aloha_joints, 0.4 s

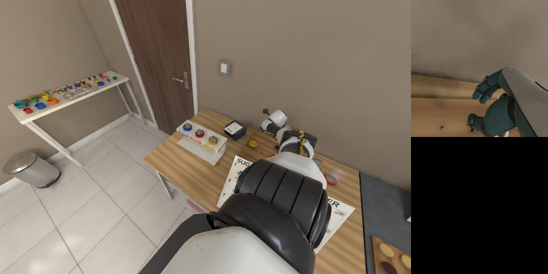R joints -14 64 41 41 -51 87, 102 -855 92, 0 1 -100, -38 -92 -1, 24, tips 15 27 124, 23 66 125, 6 67 125, -10 40 66, -21 39 60. Torso joints 455. Base. Head -49 47. Camera 43 -68 757, 45 -51 -73, -75 -66 0
[-0.238, 1.124, 0.714, 0.712, -0.893, 1.511, 0.25, 0.015, 0.027, 0.124, 0.023, 0.066, 0.125, 0.006, 0.067, 0.125, -0.010, 0.040, 0.066, -0.021, 0.039, 0.060, 0.455, 0.000, 0.000, 0.000, -0.854, 0.818]

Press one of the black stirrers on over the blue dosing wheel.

[-0.646, 1.177, 0.917, 0.809, -0.715, 1.737, 0.25, 0.015, 0.028, 0.124, 0.024, 0.066, 0.125, 0.006, 0.066, 0.125, -0.010, 0.040, 0.066, -0.021, 0.039, 0.060, 0.455, 0.000, 0.000, 0.001, -0.854, 0.817]
